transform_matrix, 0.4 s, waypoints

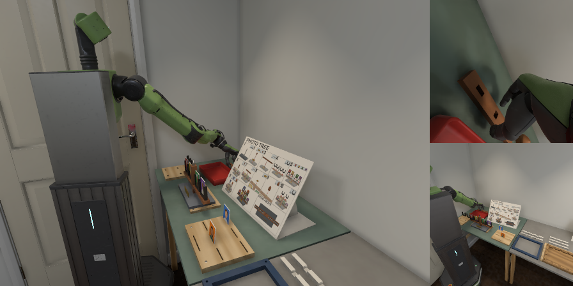R 316 -644 26, -55 -8 -83, 27 -96 -8, 25, tips 15 19 125, 15 75 126, 6 44 74, -10 40 66. Base. Camera -992 -455 558, 96 -5 -28, -7 -100 -3
matrix: 0.790 0.268 -0.552 0.316 0.268 -0.960 -0.083 -0.644 -0.552 -0.083 -0.830 0.026; gripper: 0.025; thumb: 0.015 0.019 0.125; index: 0.015 0.075 0.126; middle: 0.006 0.044 0.074; ring: -0.010 0.040 0.066
base: 0.000 0.000 0.000

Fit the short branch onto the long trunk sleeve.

matrix: 0.794 0.269 -0.546 0.316 0.268 -0.960 -0.082 -0.644 -0.546 -0.081 -0.834 0.016; index: 0.015 0.074 0.126
